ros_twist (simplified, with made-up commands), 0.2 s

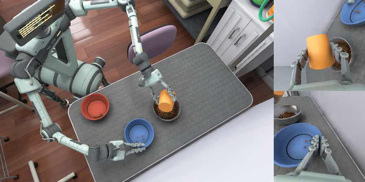R 743 -322 877, 74 44 -51, 43 -89 -15, 4. L 782 -78 972, 77 -49 -40, -59 -34 -73, 72. Camera 734 -392 1779, -13 35 -93, 93 37 1

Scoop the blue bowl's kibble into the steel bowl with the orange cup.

right_twist: {linear: {x: 0.002, y: 0.001, z: -0.014}, angular: {x: 0.01, y: 0.00, z: -0.01}}
right_gripper: {position: 0.034}
left_twist: {linear: {x: -0.062, y: 0.047, z: 0.017}, angular: {x: 0.66, y: -0.19, z: -0.18}}
left_gripper: {position: 0.063}
